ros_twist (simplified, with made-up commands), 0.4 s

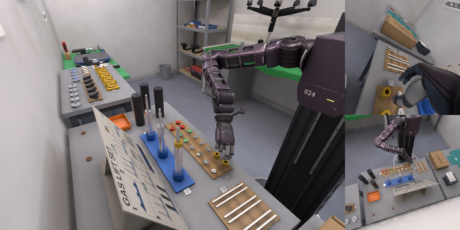R 391 -100 80, 0 0 -100, 49 87 0, 35, tips 13 16 105, 20 63 106, 5 64 105, -8 33 55, -18 33 50. Base. Camera 775 243 561, -37 -76 -54, -89 45 -2

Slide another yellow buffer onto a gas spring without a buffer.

twist: {linear: {x: -0.010, y: 0.003, z: -0.023}, angular: {x: 0.00, y: 0.00, z: 0.05}}
gripper: {position: 0.035}
thumb: {thumb_x: 0.000, thumb_y: 0.000, thumb_z: 0.000}
index: {index_x: 0.000, index_y: 0.000, index_z: 0.000}
middle: {middle_x: 0.000, middle_y: 0.000, middle_z: 0.000}
ring: {ring_x: 0.000, ring_y: 0.000, ring_z: 0.000}
little: {little_x: 0.000, little_y: 0.000, little_z: 0.000}
cmd_vel: {linear: {x: 0.000, y: 0.000}, angular: {z: 0.000}}
